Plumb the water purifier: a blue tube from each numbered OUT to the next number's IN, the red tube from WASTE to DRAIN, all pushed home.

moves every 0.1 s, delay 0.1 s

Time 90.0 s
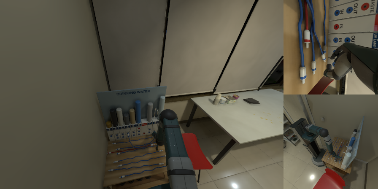C532 R544735408550577539436504576010t518529606i518565607m506544574e538605351

R499516511501502503500t500498501i500502501m500500501
R499514506
R499511502i499504502
R499507500
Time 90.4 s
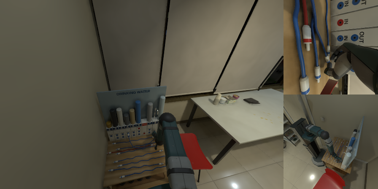C532 R544742412549579538438501579006t518532605i518562607m507544573e538612352

R500504500
R500501500
hold
hold
Rt500504500i501496500
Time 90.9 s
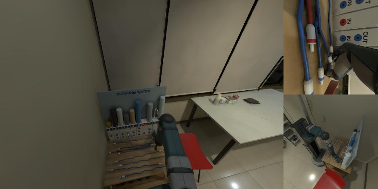C532 R544744412549579538438500578009t518530606i518564607m507544574e538614352

hold
Rt500504500i500495500
Rt500503500i500496500
Rt500499500i500496500
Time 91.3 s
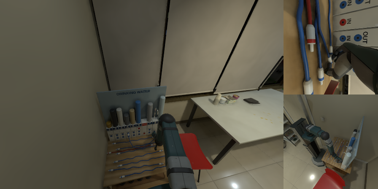C532 R544744412549579538438500578004t518533606i518560607m507544574e538614352

Ri500499500
Rt500501499i500497499m500500498
Rt501505497i501496497m500500497
R502501500500501500500i501495497
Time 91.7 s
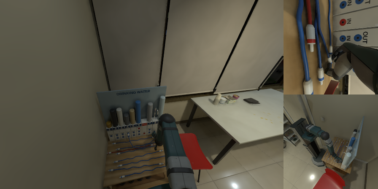C532 R543744412549579538438500578003t518533606i518559607m507544573e538614352

R505500500t501506497i501493497m500500497
R509500501500502500500t500505498i501494498m500500497
R511500502500502500500t500504499i501495498m500500497
R511500501500502500500t500502500i501497499m500500497
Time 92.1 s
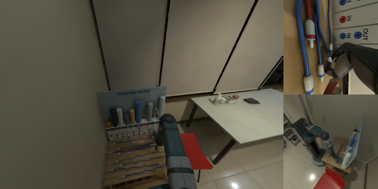C532 R546744412549579537440500580002t518534605i518558607m507544569e539614352

R510499501500502500500m500500497
R507499501m500500497
hold
Rt500503499
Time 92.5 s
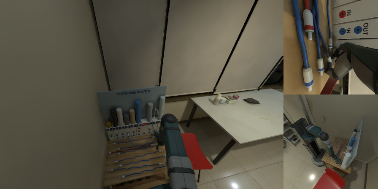C532 R549744413550579536441500581002t518534606i519558608m507544566e541614352

hold
Ri500496499
hold
Rt500502499i500497499
Rt500501499i500499499
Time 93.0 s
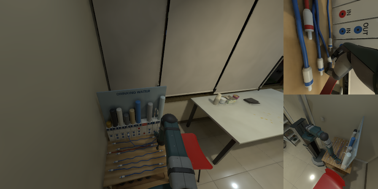C532 R549744413550579536441500581002t518534606i519558608m507544565e541614352

Rt500499500i500501500
Rt500497500i500504500
Rt500495501i500505499
Rt500496500
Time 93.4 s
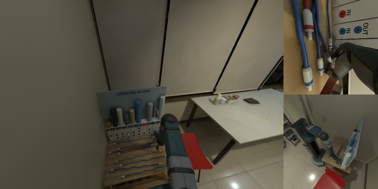C532 R549744413550579536441500581004t518533606i518559608m507544565e541614352

Rt500499500i500503500m500500503
Rm500500506
Rm500500506
R498500498500500501500i499500500m500500506
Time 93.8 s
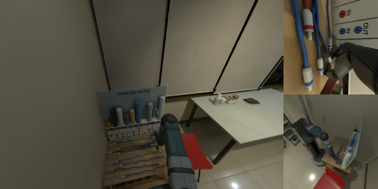C532 R549744413550579536441500581009t518530606i518564608m507544568e541614352

R495501497499500502500
R493501496499500502500
R494500496499500502500
R497501497
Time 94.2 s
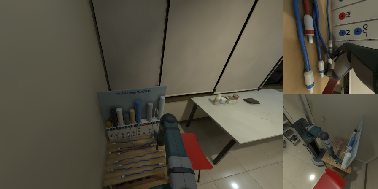C532 R548744412549580535442500581008t518530606i518564608m507544574e541614352

R499502499
hold
Rt500499500
Ri500501500
hold
Rt500504501i500496501
hold
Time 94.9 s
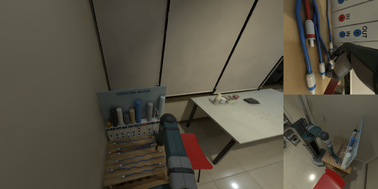C532 R547744411548581535442500581009t517530606i518564607m507544574e540614352

hold
Rt501503500i501495500
Ri501495500
Ri501495500
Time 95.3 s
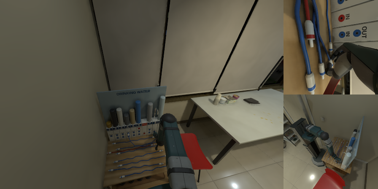C532 R547744411548581535442499581003t517533607i518560608m507544574e540614352

R501503499499500500500t500501498i500497498
Rt501508494i502491494m500500498
Rt502515491i503486490m500500497
Rt502516491i503485490
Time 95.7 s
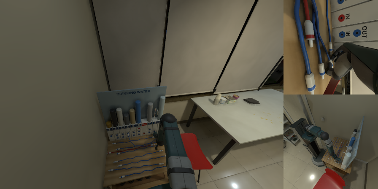C532 R547744411548581534442500581002t518534606i518558607m507544573e540614352

R500501498t502517491i503483490m500500497
R500497498m500500497
R500492498m500500497
R496483498499497498500t502516491i503485490m500500497
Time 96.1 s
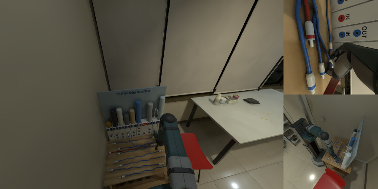C532 R546744411548581534442500581001t518534606i519558607m507544570e540613352

R490478496496494496500t501512494i502488493m500500497
R477476495492487491500t500508496i501492496m500500497
R464478493488479487500m500500497
R452481491485472483500t501509495i502491495m500500497
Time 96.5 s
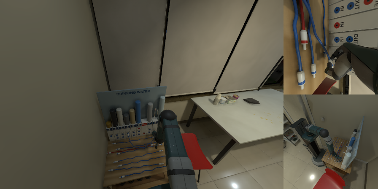C532 R541735409550580534434509575001t518534606i518557608m507544566e536603350

R444486490484466482500t501511495i502489494m500501498
R440492488484464481500t502512493i503488492
R441499488485463483500t502514492i503486491
R446508489486466485500t502516491i504485490
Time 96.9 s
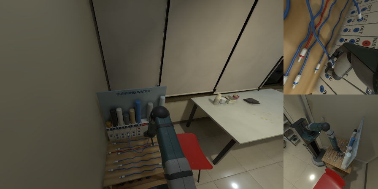C532 R520729405552574542415542532002t518534606i518557608m507545563e523594346

R454515490488471488500t502518490i504483489
R464516494491477491500
R472513498493483493500t502519489i504482488
R482508503496490496500
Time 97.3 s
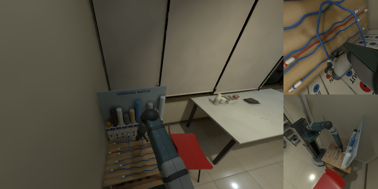C532 R500734402546573551421560486002t518534606i518557608m507545563e510598345

R490504507
R496501506500499500500t501517490i503484489
Rt501513493i503487492m500501499
Rt500509496i501491495
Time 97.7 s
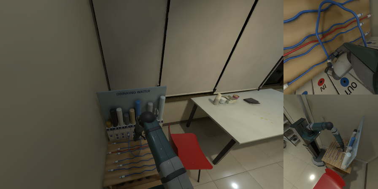C532 R495736404544573553425562477002t518534606i519557608m507545563e507603345

hold
Ri502491495
hold
hold
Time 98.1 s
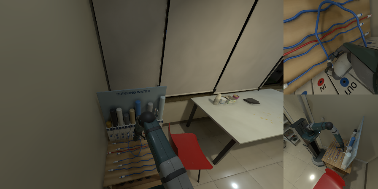C532 R495736404543573553425562477002t518534607i518557608m507546562e507603345

R500500500501500500500
R500500501502500501500
R499500501503500501500
R499499502504499501500
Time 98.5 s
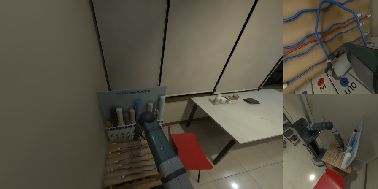C532 R495736404543572554425562477002t518534607i519557608m507546562e508602345

R499499502504499501500
R499499502504500502500
R499500502504500502500
R499500502504499501500
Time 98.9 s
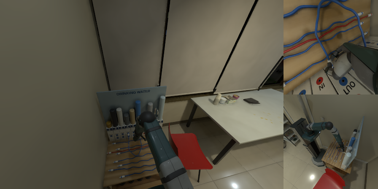C532 R494736405541570558424561481002t518534607i519557608m507546562e507602345

R500500501503499501500
R500499500502500501500
hold
R500500500
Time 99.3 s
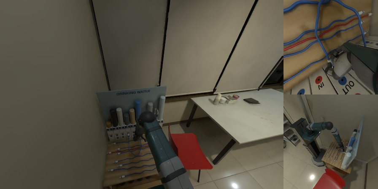C532 R494736406540568562423561483002t518534607i519557608m507546562e507602345

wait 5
R501500501
hold
hold
hold
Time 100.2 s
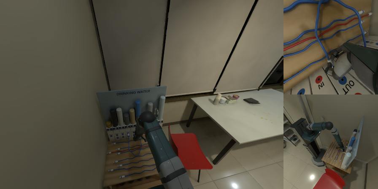C532 R494736406540568562423561483002t518534607i519557608m507546562e508602345

R500499500
R500499500501501501500
R500499501
R499499502
R499499504
R499500505
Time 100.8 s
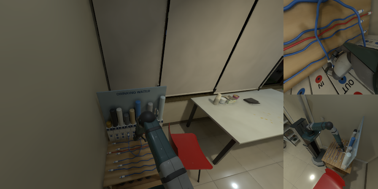C532 R494735406540567562422561484002t518534607i519557608m507546562e508602345

hold
R500500502
R500499502i502490494
Rt501511494i502488492m500499501
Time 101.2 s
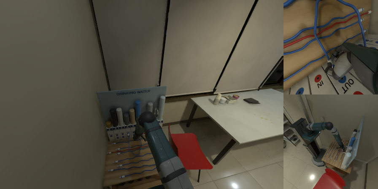C532 R494736407540567562422561484002t518534607i519557608m507546562e508603345

Rt501513493i502486491
Rt501515492i502485490
Rt501511495i501488493m500500499
Rt501513493i501487491
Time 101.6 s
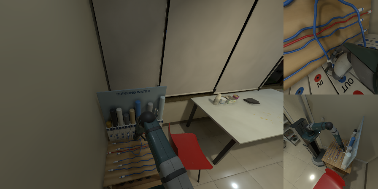C532 R494735408540567562422561484001t518534606i520557608m507545563e508602345

R500500501502502502500t503520488i504481486m500500501
R499500501504503503500t504525483i505477481m500500501
R499500501503502503500
R499500503i505476481
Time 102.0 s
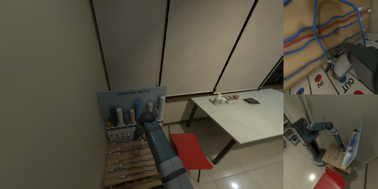C532 R494736408540567563420559488002t517534607i519557608m507545563e508603345

R499499506t504528480i506474478
R499498510500501500500t504529479i506474477
R499497514
R498496515
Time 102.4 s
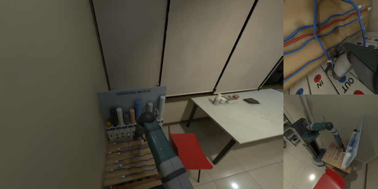C532 R493736409540567563420559489001t518534607i519557608m507545563e508603345

R497496515
R498495516
hold
R499496510
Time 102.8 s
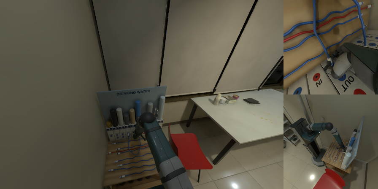C532 R493736412541567562420559489000t522537606i519558609m507545563e508605346

R500498500
R501499493502500501500
R501500492
hold
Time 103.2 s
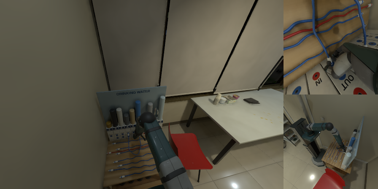C532 R493736411540566563420559489000t522537606i518559609m507545563e508604345

hold
hold
hold
hold
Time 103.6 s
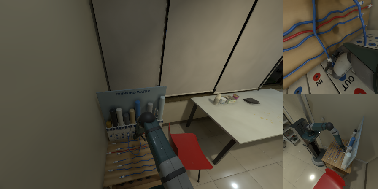C532 R493736410540566564420559490000t519537607i518559609m507545563e508604345

Rt503526478
hold
hold
hold
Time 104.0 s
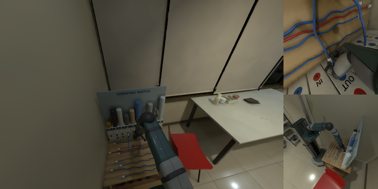C532 R493736410540566564420559490000t520537607i518559609m507545563e508604345

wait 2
R500500498t502520486i505478485
R500500499t500506496i501493496
Rt500499500i500501500
R501499500t500497500i500504500
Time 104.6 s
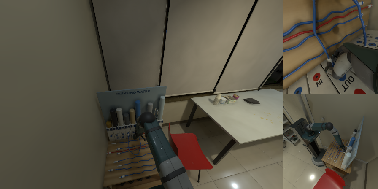C532 R493736411540566564420559490001t520536607i518558610m507545563e508604345

Rt500495501i500506500m500500501
Rt499494501i500506499m500499505
R502501498498500500500t498496499i499503498m500500506
R502501494497501499500t498499499i499500499m500500506
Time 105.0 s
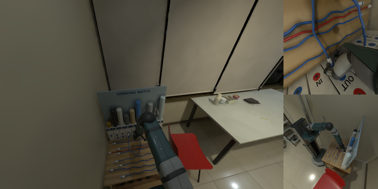C532 R493736411540566563420559490009t519530608i518564609m507544566e508604345

R503502489495501499500i500499499m499500506
R504502486494501498500i500499500
R503502488495500498500t500501500m500499504
R502501492496500499500i500499500m500500502
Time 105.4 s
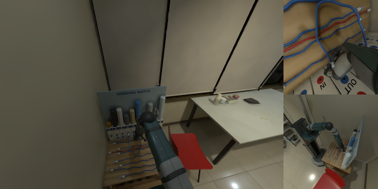C532 R495737406542570558421560486009t518530606i518564608m506544572e508603345

hold
R500500499
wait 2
Rt500504500i501495500
R500500500
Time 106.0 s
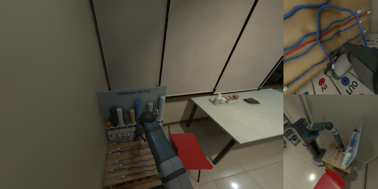C532 R495737404543571556421560485008t518531607i518563608m506544574e508602345

Rt500504500i501495500
Ri501495500
Rt500502500i500495500
Ri500495500
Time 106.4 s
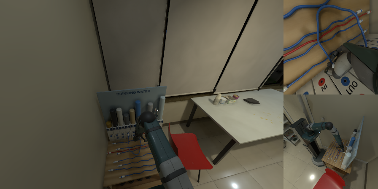C532 R495737404543571556421560485001t518535607i519558608m506544574e508602345

Rt500497500i500495500
Ri501494499
Ri501494498
Ri501494498
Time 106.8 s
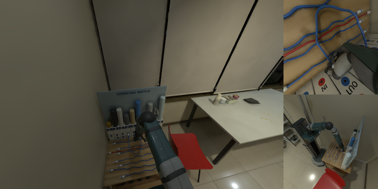C532 R495737404543571556421560485000t518534607i519554609m506544574e508602345

Rt500506497i501495496m500500499
Rt501512494i502491493m500500497
Rt501516492i503487490
R500500500t501515492m500500497
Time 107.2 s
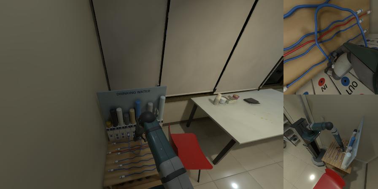C532 R495737404543571556421560485000t518534606i519551608m506544573e508602345

R499500501m500500497
R499500504m500500497
R498499507500500500500m500500497
R497498511m500500497
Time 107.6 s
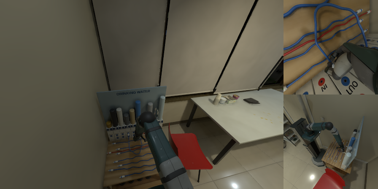C532 R495737405543571556421560485000t519535606i519551607m506544569e508603345

R496498514m500500497
R495497517m500500497
R495497517i503487492m500500497
R495496518t500514494
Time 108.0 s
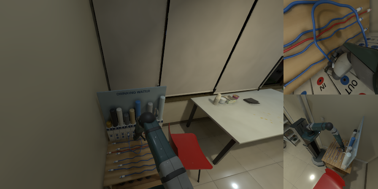C532 R494737407543571555422560484000t519535604i519551606m506544566e507604346

R496496516m500501498
R498498507
R501499499
R501500498
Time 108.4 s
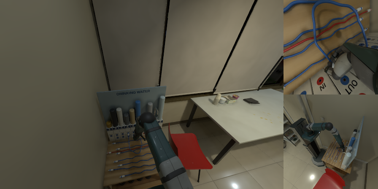C532 R494737407543571556422560484000t519535604i519551606m506545563e507604346

R501500500
hold
hold
hold
